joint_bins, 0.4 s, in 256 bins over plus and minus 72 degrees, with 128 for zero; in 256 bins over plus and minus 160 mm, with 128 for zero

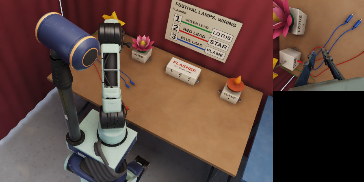R joints -36 26 -5 105 -2 34 92, 506 267 92, 25 8 -96, -83 -50 -26, 28. Torso joints 244. Base. Camera -525 -355 1273, 57 26 -78, 49 -87 7

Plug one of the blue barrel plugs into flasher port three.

124 126 121 132 127 136 154 51 128 128 128 128
